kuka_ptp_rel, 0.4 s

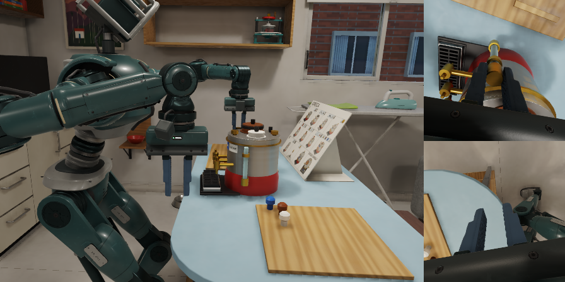R joints 113 104 -100 122 -89 104 -75, 279 -464 191, -1 -1 -100, -100 -6 1, 24. L joints 100 36 -95 99 98 -89 -28, 464 138 187, 0 0 -100, 100 -1 0, 21. Torso joints 338. Base. Camera 325 -1038 428, 3 97 -24, 100 -3 2

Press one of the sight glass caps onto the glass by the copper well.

R: PTP_REL {A1 0.01, A2 0.03, A3 0.02, A4 0.05, A5 0.00, A6 0.02, A7 0.01}
L: PTP_REL {A1 -0.95, A2 0.07, A3 -0.37, A4 0.20, A5 -0.93, A6 0.82, A7 0.10}
L: GRIP(10.8)
